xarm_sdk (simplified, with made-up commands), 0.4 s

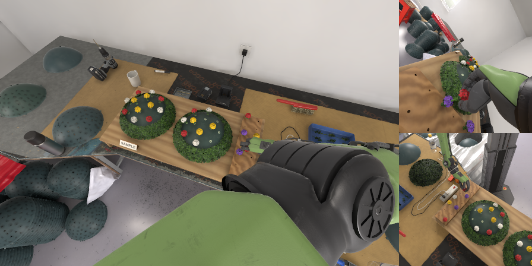R 256 -409 225, 44 -4 -90, 66 69 29, 24, tips 15 28 124, 24 67 125, 6 67 126, -10 40 64. Head -33 60. Camera 107 -37 939, 42 -27 -87, -54 -84 0
arm.set_servo_cartesian([255.6, -409.1, 224.9, 162.0, 19.4, 130.4])
arm.set_gripper_position(211)
arm.move_thumb(15.2, 28.0, 124.1)
arm.move_index(23.6, 66.9, 125.4)
arm.move_middle(6.2, 66.7, 125.7)
arm.move_ring(-10.1, 40.3, 64.1)
head.move(-32.9, 60.0)

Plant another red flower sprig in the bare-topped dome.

arm.set_servo_cartesian([315.5, -340.7, 252.2, 154.5, 28.4, 126.7])
arm.set_gripper_position(184)
arm.move_thumb(15.5, 30.2, 124.5)
arm.move_index(23.6, 66.0, 125.2)
arm.move_middle(6.2, 65.8, 125.5)
arm.move_ring(-10.1, 40.3, 64.5)
head.move(-32.8, 60.0)
